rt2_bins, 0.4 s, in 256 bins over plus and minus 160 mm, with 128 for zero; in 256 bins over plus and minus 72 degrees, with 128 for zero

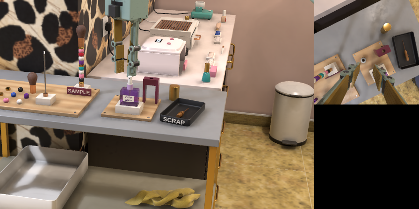R 711 -740 932, -1 1 -100, -83 56 2, 46. Camera 340 844 1424, 15 -92 -35, -98 -18 4

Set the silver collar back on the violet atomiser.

0 133 119 95 128 128 128 188
